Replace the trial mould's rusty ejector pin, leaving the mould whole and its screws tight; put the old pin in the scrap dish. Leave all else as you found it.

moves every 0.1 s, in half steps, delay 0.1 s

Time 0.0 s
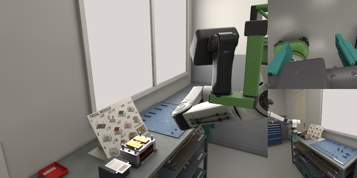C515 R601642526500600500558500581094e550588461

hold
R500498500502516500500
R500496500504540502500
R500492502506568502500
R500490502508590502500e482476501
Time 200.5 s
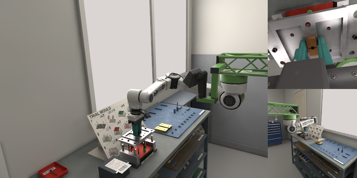C515 R496640525500600500560500580025e558577585

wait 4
R503496500e501492499
R503500500e501492499
R500502500
R499504499
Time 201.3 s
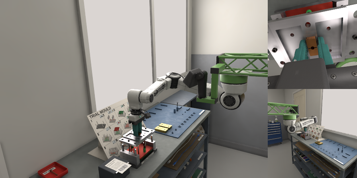C515 R496640525500600500560500580025e559576585

R501504499
R501504499
R500504500
R500506500
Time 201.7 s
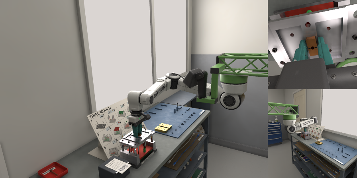C515 R496642525500600500560500580025e558577585

R501506501
R503504500
R503504500
R500504500
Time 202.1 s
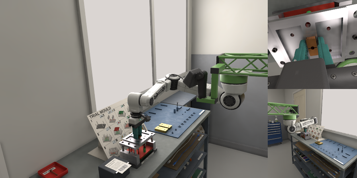C515 R496645525500600500560500580025e558578585

R500506500
R501506499
R501506499
R500504500
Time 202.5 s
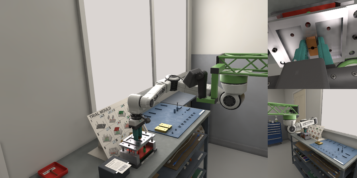C515 R496647525500600500560500580025e558580585

R500504500
R500504500
R501504499
R503506500
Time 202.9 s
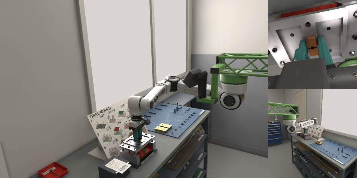C515 R496650525500600500560500580025e558582585

R503506500
R501506501
R500504500
R500504500
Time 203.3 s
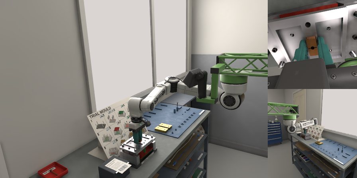C515 R496652525500600500560500580025e558583585

R501504499
R501504499e500500500
R500504500e500500500
R500502500e500500500
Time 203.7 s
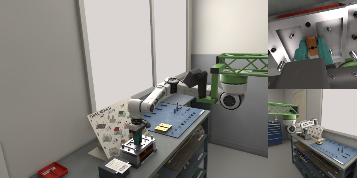C515 R496655525500600500560500580025e557584585

Re500500500
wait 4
R501496499
hold
hold
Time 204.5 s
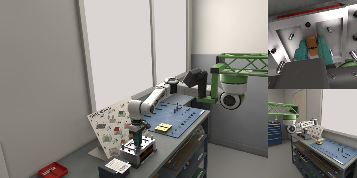C515 R496656525500600500560500580025e557585585

R500494500
hold
hold
hold
R500498500500500500515
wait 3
R503500500
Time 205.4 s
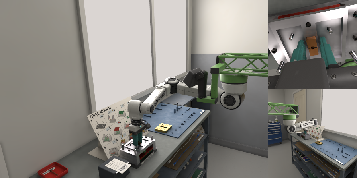C515 R496655525500600500560500580036e557585585

hold
hold
hold
R503470503500500500540
R509444511500496500540
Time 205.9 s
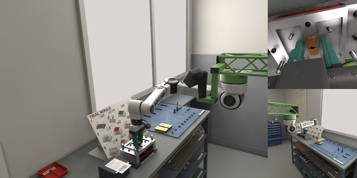C515 R496656525500600500560500580040e557585585

R526442545500474500540
R548462580500450500540e557478570
R562482603500436500540e576484585
R566492607501432499540e584494585
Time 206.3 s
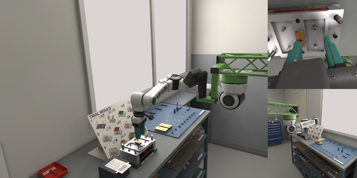C515 R502646534500600500544500590052e564580594

R566498610501430499533e587506580
R568500611501430499500e593508574
R568500611501432499500e601504568
R566500610500432497500e600506558
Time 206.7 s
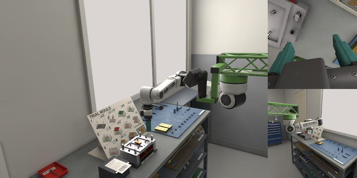C515 R516645557499600500495500600088e583580611

R566500610500432497500e605508553
R566502610500430500500e605510544
R565508608500426500500
R562522603501426499500
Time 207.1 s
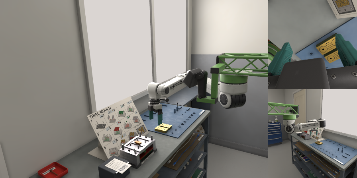C515 R530645581499600500448500585094e606582622

R548556577501448499500
R530586549501476499500e541552512
R514588522501492499500
R506566508
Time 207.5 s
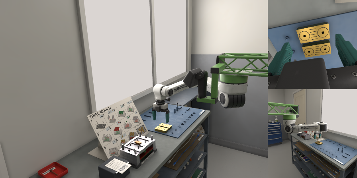C515 R540656597500600500420500560094e621590627

R500536500
hold
hold
hold
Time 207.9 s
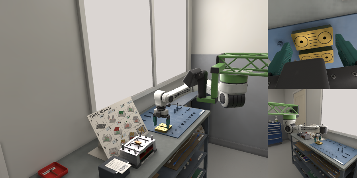C515 R540665598500600500419500559094e621596627

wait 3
R499500499
hold
hold
R500498500
R500500500
R500512500
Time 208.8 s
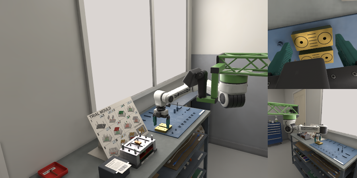C515 R540665598500600500419500559094e621596627

R500526500
R500528500e500510500
R500522500
R500512500
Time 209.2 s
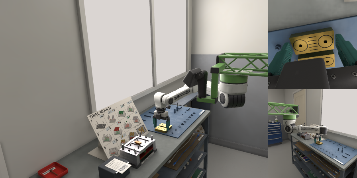C515 R540669598500600500419500559094e620598627

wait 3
R500500500500500500460
R500500500500500500460
R500500500500500500460
hold
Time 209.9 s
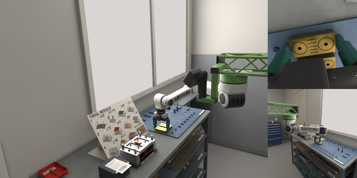C515 R540671598500600500419500559094e620599627

hold
R500498500500500500460
R500498500500500500490
R500498500500500500490
R500498500500500500490
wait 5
R500468500
